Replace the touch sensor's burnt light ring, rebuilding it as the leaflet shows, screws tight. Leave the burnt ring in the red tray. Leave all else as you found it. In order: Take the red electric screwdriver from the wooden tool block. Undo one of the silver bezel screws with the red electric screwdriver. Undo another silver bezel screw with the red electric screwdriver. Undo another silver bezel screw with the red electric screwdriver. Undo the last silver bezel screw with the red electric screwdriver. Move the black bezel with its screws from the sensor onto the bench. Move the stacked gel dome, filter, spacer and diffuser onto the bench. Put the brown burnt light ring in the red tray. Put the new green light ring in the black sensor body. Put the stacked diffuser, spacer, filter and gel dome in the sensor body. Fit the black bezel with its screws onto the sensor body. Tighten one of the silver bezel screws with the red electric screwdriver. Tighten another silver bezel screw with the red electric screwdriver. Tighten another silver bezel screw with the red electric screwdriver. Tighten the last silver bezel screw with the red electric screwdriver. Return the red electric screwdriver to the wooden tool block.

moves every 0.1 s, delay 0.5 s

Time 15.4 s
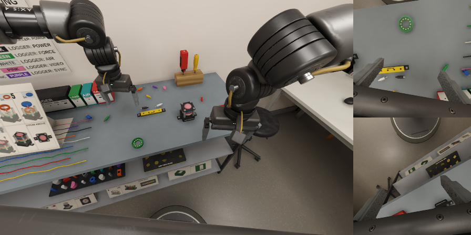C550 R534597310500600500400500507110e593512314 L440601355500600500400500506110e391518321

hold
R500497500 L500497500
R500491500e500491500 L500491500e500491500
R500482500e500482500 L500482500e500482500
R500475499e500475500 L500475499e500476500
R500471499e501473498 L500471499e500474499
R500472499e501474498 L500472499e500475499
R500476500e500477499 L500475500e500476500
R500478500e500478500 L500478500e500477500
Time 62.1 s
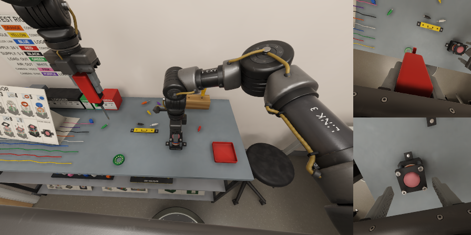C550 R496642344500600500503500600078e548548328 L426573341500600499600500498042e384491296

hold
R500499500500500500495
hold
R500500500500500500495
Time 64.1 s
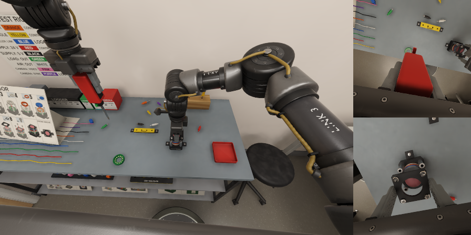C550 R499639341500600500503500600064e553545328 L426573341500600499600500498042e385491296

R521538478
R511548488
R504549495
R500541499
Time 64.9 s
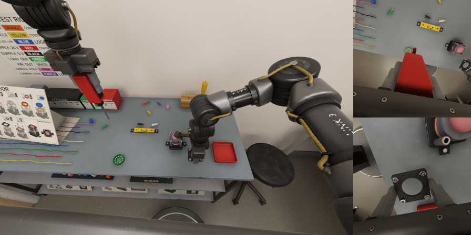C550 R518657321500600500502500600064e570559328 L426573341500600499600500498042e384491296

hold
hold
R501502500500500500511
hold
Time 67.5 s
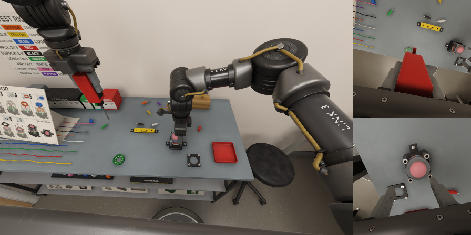C550 R498638341500600499503501600070e552545328 L426573341500600499600500498042e385491296

hold
R500510499
R500521499
R500531499
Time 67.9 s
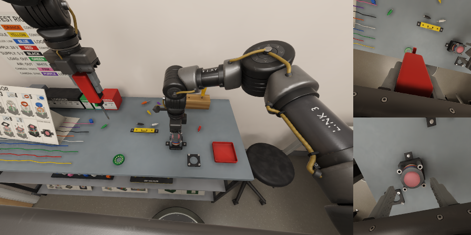C550 R496639344500600500503500600070e549545328 L426573341500600499600500498042e384491296

R501532500
R501528500
R501521499
R500514499
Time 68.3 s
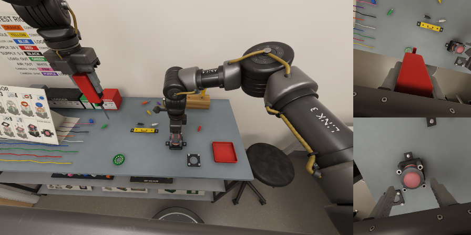C550 R496642344500600500503500600070e549548328 L426573341500600499600500498042e384491296

R500510499
hold
R500502500
hold
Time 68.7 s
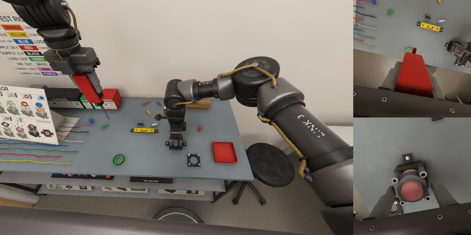C550 R496653344500600500503500600070e547556328 L426573341500600499600500498042e384491296

R500500500500500500494
hold
R500500499500500500494
R501500499500500500494
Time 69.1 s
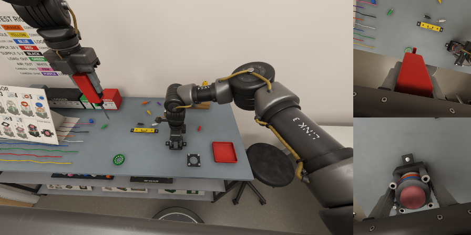C550 R496656344500600500503500600070e547558328 L426573341500600499600500498042e384491296

hold
R501499500500500500494
R500499500500500500494
hold
R500500499500500500494
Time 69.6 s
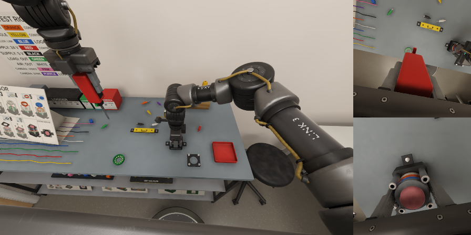C550 R496656344500600500503500600064e547558328 L426573341500600499600500498042e384491296

hold
R500500499500500500494
hold
hold
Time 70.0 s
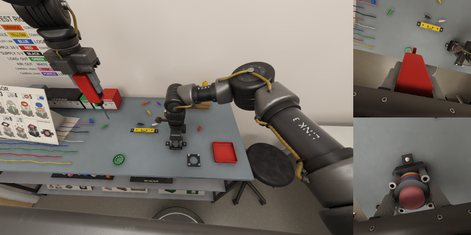C550 R496656344500600500503500600056e547558328 L426573341500600499600500498042e384491296

R500489500
R500478500
R500468500
R502467499
R510469501
R521475503
R534486506
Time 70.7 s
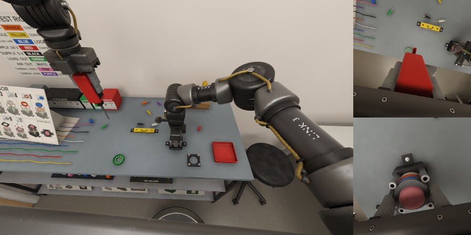C550 R496654344500600500503500600056e547555328 L426573341500600499600500498042e384491296

R544497508500499500500
R549505509
R547511508
R534522505
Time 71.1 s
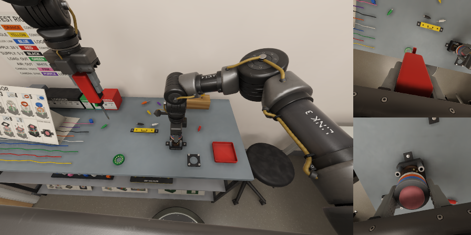C550 R498642344500600500503500600056e553547328 L426573341500600499600500498042e385491296

R519531503
R508531501
R502522501e497511501
R500511500e497504501
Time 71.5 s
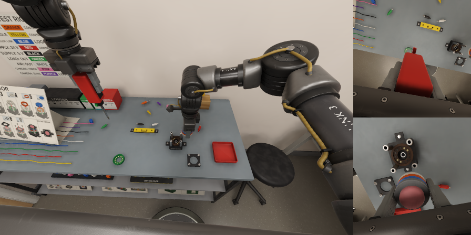C550 R514641348500600500502500600056e568546328 L426573341500600499600500498042e384491296

hold
hold
hold
hold
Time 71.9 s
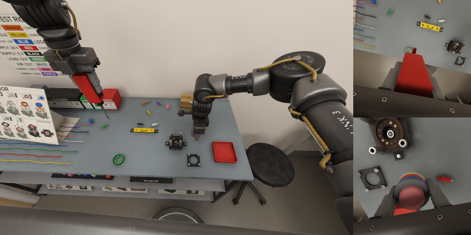C550 R522652349500600500502500600056e571553328 L426573341500600499600500498042e384491296

R500510500
R500520500
R500526499
R500523500
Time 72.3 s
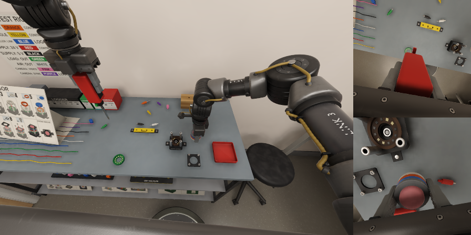C550 R522654349500600500502500600056e570553329 L426573341500600499600500498042e384491296

R501519499
R501513499
R500507499
hold
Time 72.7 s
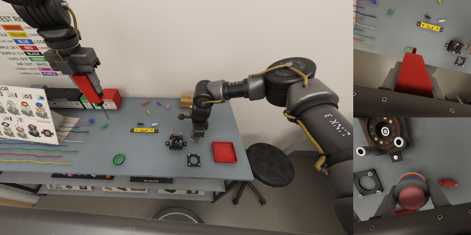C550 R522659349500600500502500600056e569558329 L426573341500600499600500498042e384491296

hold
R500500500
hold
R500500500500500500511
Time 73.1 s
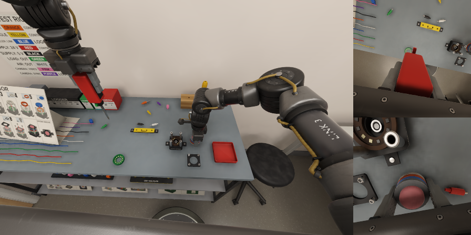C550 R522666349500600500502500600056e568562328 L426573341500600499600500498042e384491296

hold
hold
hold
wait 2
R500492500
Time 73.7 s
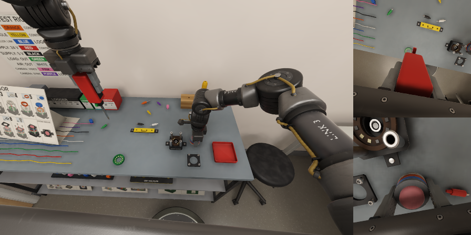C550 R522666349500600500502500600056e568562328 L426573341500600499600500498042e384491296

R500483500
R501473500
R501466499
R499456499
R495450498500500500503
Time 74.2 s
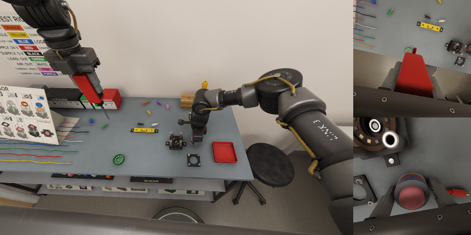C550 R522665349500600500502500600067e568562328 L426573341500600499600500498042e384491296

R478459495
R461474492
R448492490
R447500491500501500500
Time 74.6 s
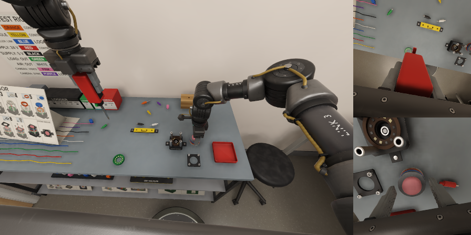C550 R522653349500600500502500600067e570553329 L426573341500600499600500498042e384491296

R456505492
R470504494
R486502496
R495500498
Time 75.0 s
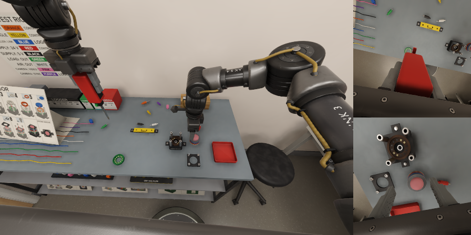C550 R509641347500600500502500600070e561546329 L426573341500600499600500498042e384491296

R500500499500500500500
R500500500
hold
hold
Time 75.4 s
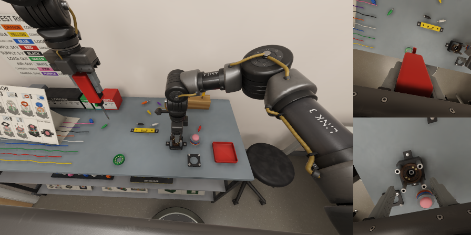C550 R496642344500600500503500600070e549548328 L426573341500600499600500498042e385491296

R500508500
R501517501
R501526501
R500529500
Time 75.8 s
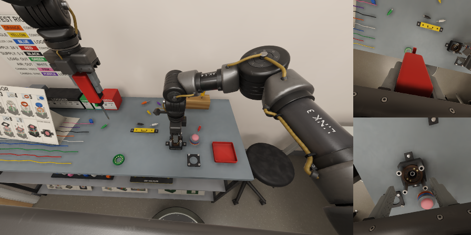C550 R496642344500600500503500600070e549548328 L426573341500600499600500498042e384491296

R500527499
R500521499
R500514500
R500510499
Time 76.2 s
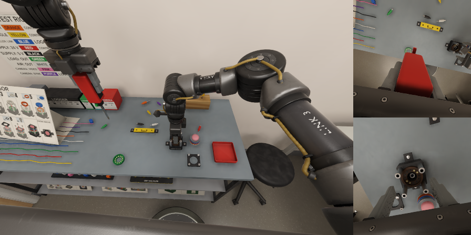C550 R496648344500600500503500600070e548552328 L426573341500600499600500498042e384491296

R500505500
hold
hold
R501500499500500500495
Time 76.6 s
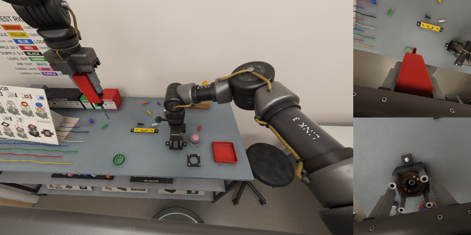C550 R496657344500600500503500600070e546558327 L426573341500600499600500498042e384491296

hold
hold
R500500500500500500495
hold
R500500500500500500495
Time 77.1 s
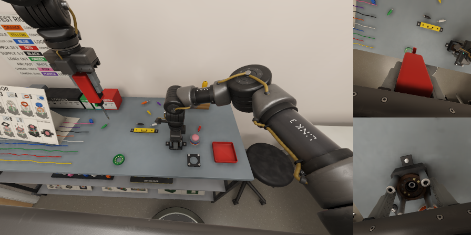C550 R495658344500600500503500600070e546559327 L426573341500600499600500498042e384491296

hold
R500499500500500500495
hold
hold
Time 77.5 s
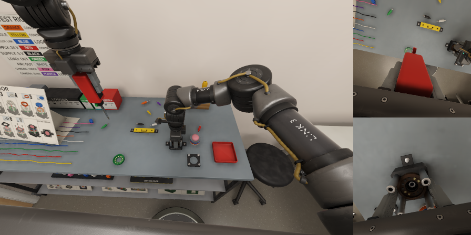C550 R496659344500600500503500600060e546560327 L426573341500600499600500498042e384491296

hold
hold
R500492499
R500485499
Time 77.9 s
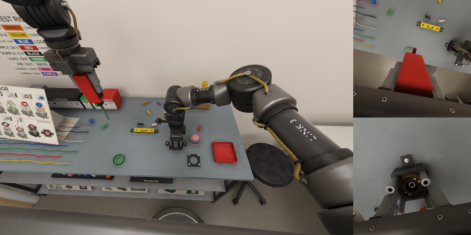C550 R496658344500600500503500600056e546559327 L426573341500600499600500498042e384491296

R501478500
R501474500
R500472499
R502473499
R512475497
R524478495
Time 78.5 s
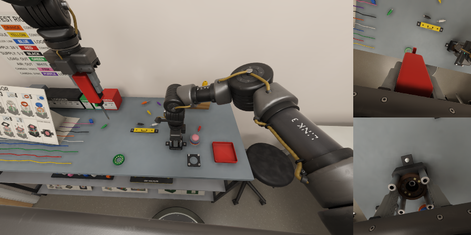C550 R495655344500600500503500600055e547556328 L426573341500600499600500498042e384491296

R538486493
R548495491
R554501490e551495499
R554503490e551495496
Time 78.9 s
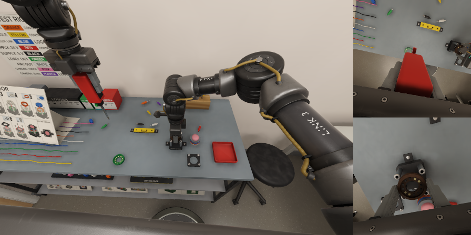C550 R496644344500600500503500600055e550549328 L426573341500600499600500498042e384491296

R553503490500499500500
R552503489
R554502489
R553503489
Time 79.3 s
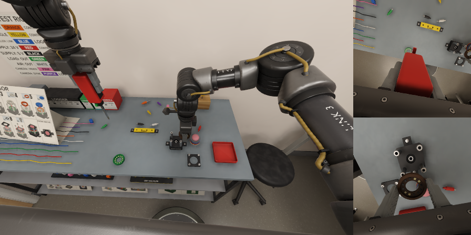C550 R511640341500600500503500600055e567545329 L426573341500600499600500498042e384491296

R553505489
R550509490
R541520492
R530530494
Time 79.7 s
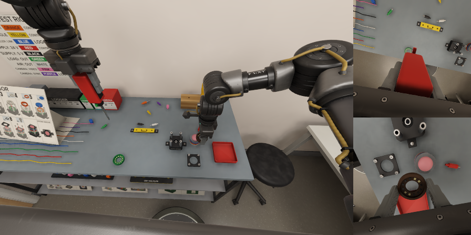C550 R532641338500600500502500600055e587544325 L426573341500600499600500498042e384491296

R516530497e510519496
R507524499e503514500
R501513500
hold
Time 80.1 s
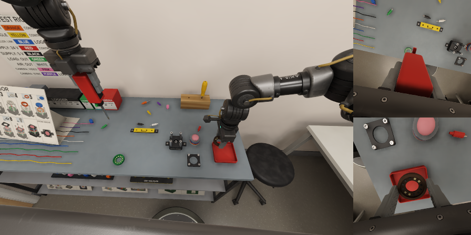C550 R552644334500600500502500600055e605547319 L426573341500600499600500498042e384491296

hold
hold
hold
R500508500
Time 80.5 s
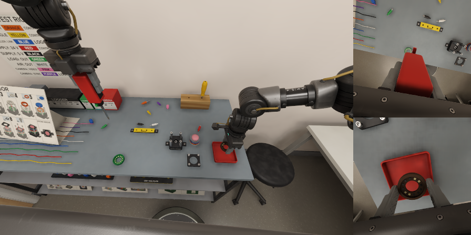C550 R558655333500600500502500600055e607553318 L426573341500600499600500498042e384491296

R499516499
R499522499
R500521500
R501517500
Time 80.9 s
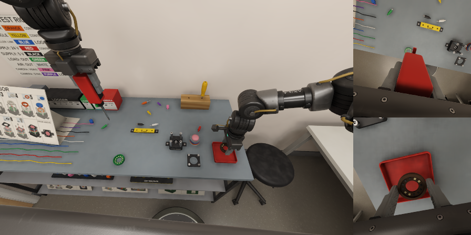C550 R558656333500600500502500600055e607554318 L426573341500600499600500498042e384491296

R500510499
R500505499
hold
hold
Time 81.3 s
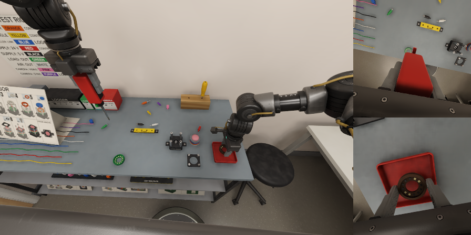C550 R558662333500600500502500600055e606559318 L426573341500600499600500498042e384491296

hold
R500500500500500500510
R500500500500500500508
hold
